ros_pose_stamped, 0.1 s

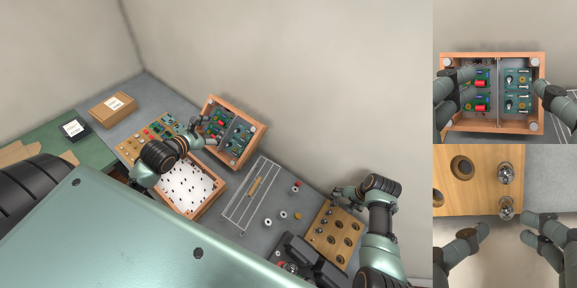R 550 -354 911, 12 -4 -99, 28 96 0, 31, tips 0 -25 145, 12 24 147, -12 24 147. L 473 219 1192, 90 -20 -38, -25 -96 -10, 59, tips 0 39 146, 12 -37 147, -12 -37 147. Base. Camera 118 31 1681, 50 24 -83, 43 -90 0
right_pose: {position: {x: 0.5496, y: -0.3539, z: 0.9108}, orientation: {x: 0.143, y: 0.988, z: -0.011, w: 0.064}}
right_gripper: {position: 0.0314}
right_thumb: {thumb_x: 0.0000, thumb_y: -0.0248, thumb_z: 0.1453}
right_index: {index_x: 0.0115, index_y: 0.0235, index_z: 0.1466}
right_middle: {middle_x: -0.0115, middle_y: 0.0237, middle_z: 0.1469}
left_pose: {position: {x: 0.4725, y: 0.2190, z: 1.1923}, orientation: {x: 0.819, y: -0.133, z: 0.557, w: 0.029}}
left_gripper: {position: 0.0592}
left_thumb: {thumb_x: 0.0000, thumb_y: 0.0388, thumb_z: 0.1455}
left_index: {index_x: 0.0115, index_y: -0.0375, index_z: 0.1469}
left_middle: {middle_x: -0.0115, middle_y: -0.0375, middle_z: 0.1469}
base: {forward: 0.0000, left: 0.0000, turn_left: 0.000}

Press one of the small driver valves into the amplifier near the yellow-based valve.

right_pose: {position: {x: 0.5510, y: -0.3549, z: 0.9088}, orientation: {x: 0.145, y: 0.987, z: -0.010, w: 0.070}}
right_gripper: {position: 0.0320}
right_thumb: {thumb_x: 0.0000, thumb_y: -0.0251, thumb_z: 0.1454}
right_index: {index_x: 0.0115, index_y: 0.0239, index_z: 0.1467}
right_middle: {middle_x: -0.0115, middle_y: 0.0241, middle_z: 0.1470}
left_pose: {position: {x: 0.4722, y: 0.2191, z: 1.1923}, orientation: {x: 0.819, y: -0.133, z: 0.557, w: 0.029}}
left_gripper: {position: 0.0595}
left_thumb: {thumb_x: 0.0000, thumb_y: 0.0388, thumb_z: 0.1462}
left_index: {index_x: 0.0115, index_y: -0.0378, index_z: 0.1469}
left_middle: {middle_x: -0.0115, middle_y: -0.0378, middle_z: 0.1469}
base: {forward: -0.0001, left: 0.0000, turn_left: 0.000}
